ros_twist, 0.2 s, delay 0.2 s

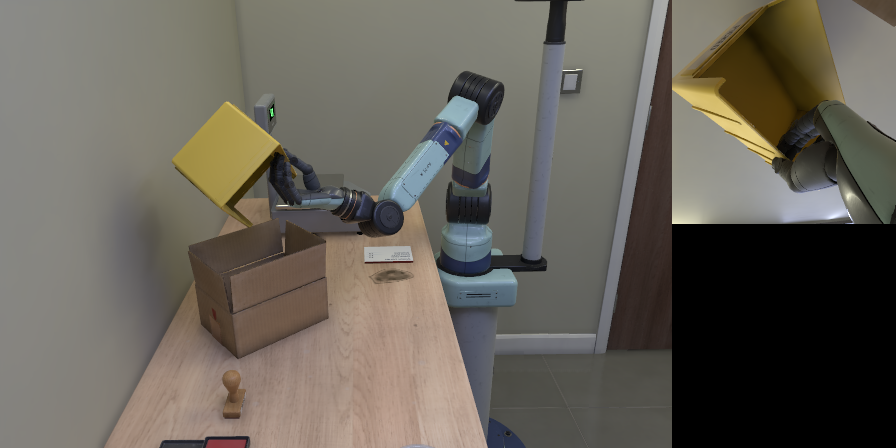R 466 454 380, 40 -1 92, 85 36 -37, 0, tips 15 42 122, 19 54 124, 5 55 124, -14 55 123, -28 53 109. Camera 320 1493 682, 4 -92 -39, -100 -3 -4

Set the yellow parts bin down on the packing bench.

twist: {linear: {x: 0.040, y: -0.017, z: 0.036}, angular: {x: 0.13, y: 0.40, z: 0.09}}
gripper: {position: 0.000}
thumb: {thumb_x: 0.000, thumb_y: 0.000, thumb_z: 0.000}
index: {index_x: 0.000, index_y: 0.000, index_z: 0.000}
middle: {middle_x: 0.000, middle_y: 0.000, middle_z: 0.000}
ring: {ring_x: 0.000, ring_y: 0.000, ring_z: 0.000}
little: {little_x: 0.000, little_y: 0.000, little_z: 0.000}
